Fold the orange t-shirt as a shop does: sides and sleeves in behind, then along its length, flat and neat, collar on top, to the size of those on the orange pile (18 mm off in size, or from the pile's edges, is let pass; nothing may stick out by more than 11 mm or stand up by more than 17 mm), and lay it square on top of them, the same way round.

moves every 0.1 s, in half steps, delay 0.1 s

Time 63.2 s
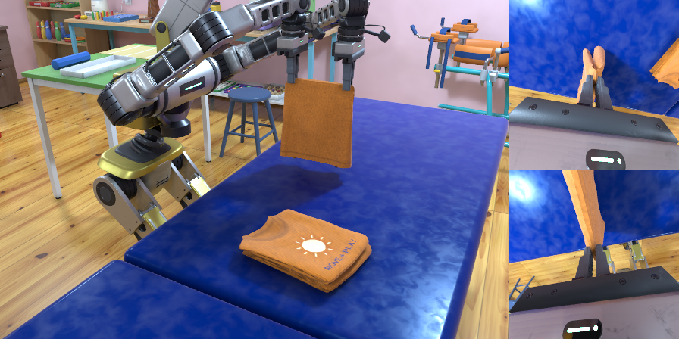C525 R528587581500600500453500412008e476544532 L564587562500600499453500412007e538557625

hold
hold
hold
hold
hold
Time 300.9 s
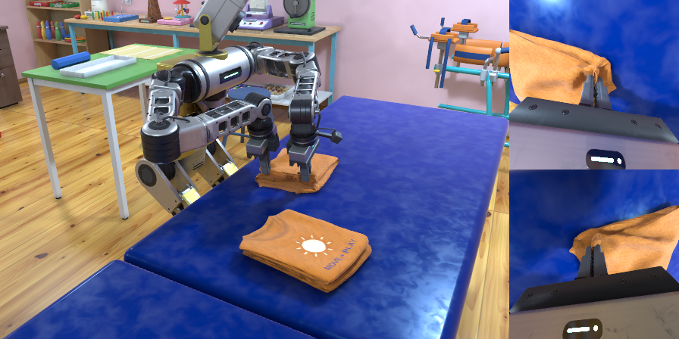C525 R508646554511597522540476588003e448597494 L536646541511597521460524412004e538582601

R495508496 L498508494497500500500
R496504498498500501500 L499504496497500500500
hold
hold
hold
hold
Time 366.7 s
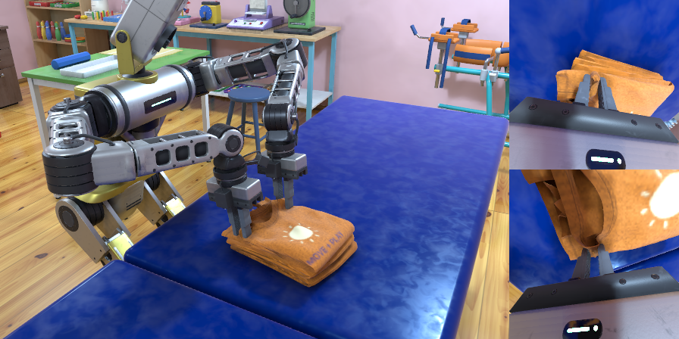C525 R494640464514599496580487441016e425582429 L519640494508599488580486441016e524566570

R500494500498500497500 L500494500498500497500
R500490500498500497497 L500490500498500497497
R498488501497500495500 L498488501497500495500
R498486501495500493497 L498486501495500493497
R498484501495500493500 L498486501495500493500
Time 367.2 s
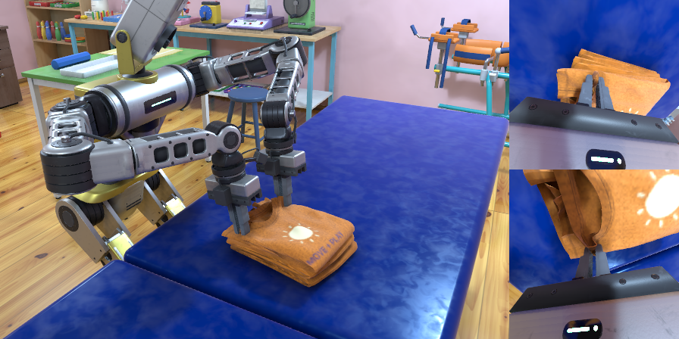C525 R494637464517598494579482442005e423581429 L518637494511598485579482442004e524564571

R498486501497500495500 L498486501497500495500
R498486501497500495500 L498486501497500495500
R500488500497500495500 L500488500497500495500
R500490500498500497506 L500490500498500497500
L500494500499500498500
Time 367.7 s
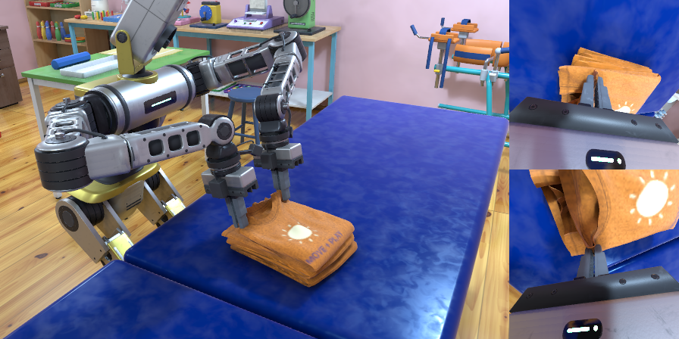C525 R494634465522597491578477442005e422579428 L518634495516597482578476442004e524562573

hold
hold
R500500500
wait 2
R498498501499500498500 L498498501499500498500
R497498502498500497500 L497498502498500497500
R497496502497500495500 L497496502497500495500
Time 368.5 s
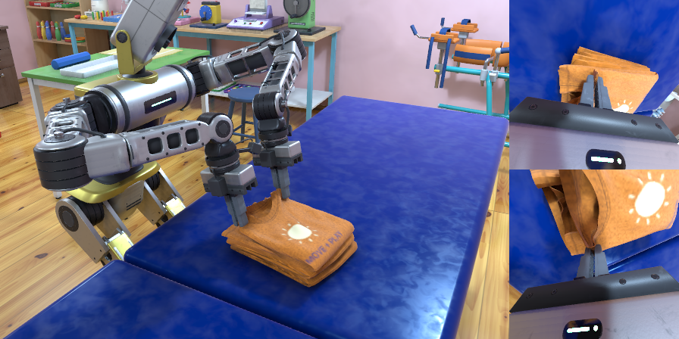C525 R493633465523597490578475442005e422579428 L518633495517597481578475443004e523561573

R495494503497500495500 L495494503497500495500
R495492503495500493500 L493492505497500495500
R495492503495500493500 L495492503495500493500
R493494505495500493500 L495494503495500493500
R493494505495500493500 L495494503495500493500
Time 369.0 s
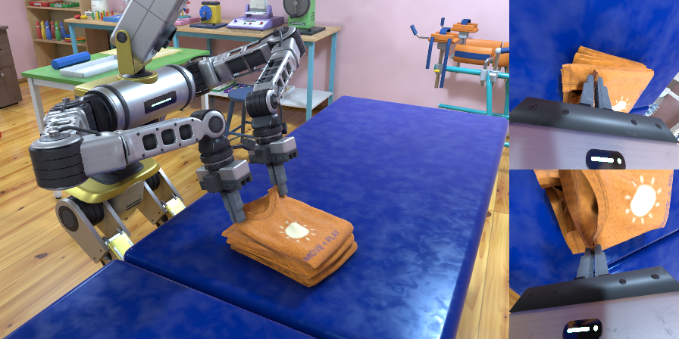C525 R492631466529595486576468444005e420578428 L516631496522595477576468444004e523559575

R495494503495500493500 L495492503495500493500
R495492503495500496500 L495492503495500493500e493484505
R497494502495500496500 L495494503497500495500
R497496502
L498498501499500498500
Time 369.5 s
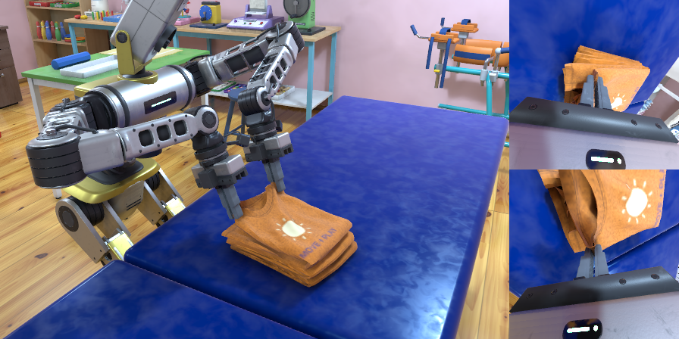C525 R491630467533593482575463445005e420578428 L515630497527593474575463445004e522556576

hold
hold
hold
R500502500 L500504500501500502500
R498506501501500502500 L498506501
R498510501502500503500 L498510501502500503500
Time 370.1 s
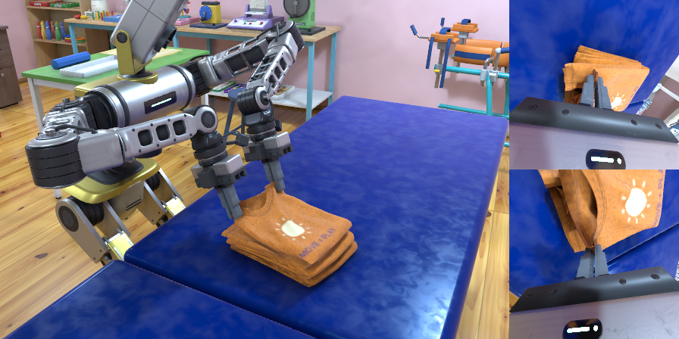C525 R491630467533593482575463445005e420578428 L515630497527593474575463445004e522556576

R497512500502500503500e496496498 L498512501503500505500
R497514500503500505500e500500500 L500514503503500505500
R496514501503500505500e499504498 L498514504502500503500
R496516501503500505500 L498514504503500505500
R496514501503500505500 L497514502503500505500
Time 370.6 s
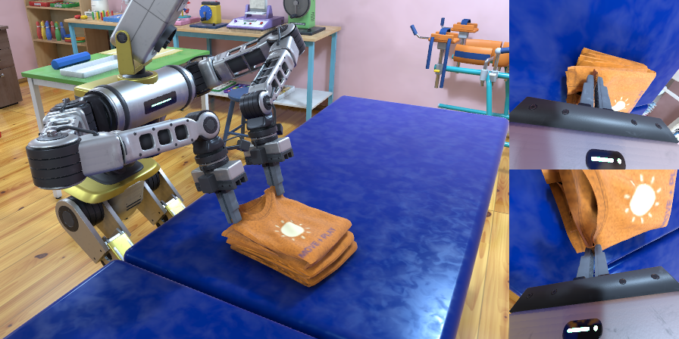C525 R490633467529595485576468444005e420579428 L515633497523594477576467444004e523559575

R497514500503500505500 L497514502503500505500
R497514500502500503500 L498514504502500503500
R497510500502500503500 L500510503502500503500
R497506500 L498508501502500503500
R500504500501500502500 L500504500
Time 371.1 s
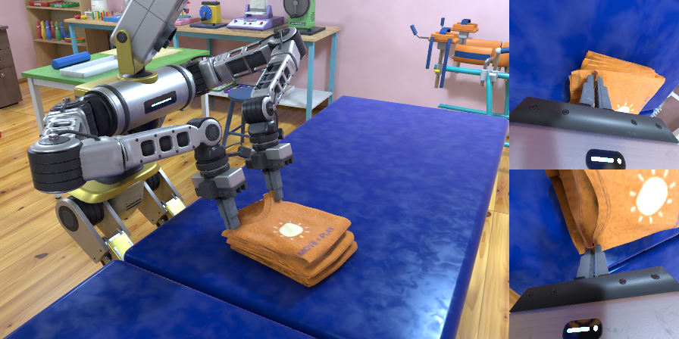C525 R489637467525596487577472443005e420580428 L514637498519596479577472443004e524561575

hold
hold
hold
R497500502502500503528 L498500501502500503529
R495502503506500505500 L497502502505500507500
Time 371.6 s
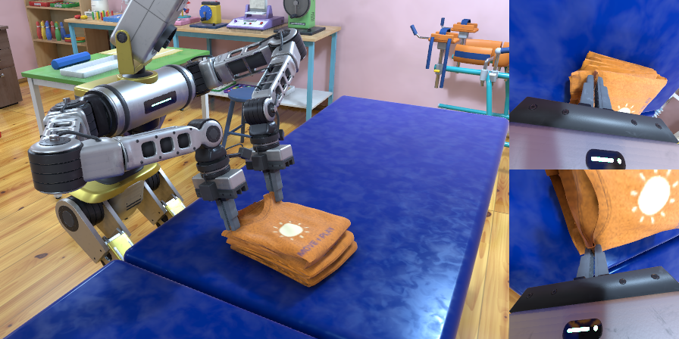C525 R489637467525596488578473443005e420580428 L514637498519596480578473443007e524561574

R495502503509500509500 L495502503507500510500
R495502503508500511500 L493502505508500511500
R495502503508500511500 L492502503508500511500
R495504503508500511500 L495504503508500511500
R495504503507500510500 L495502503507500510500
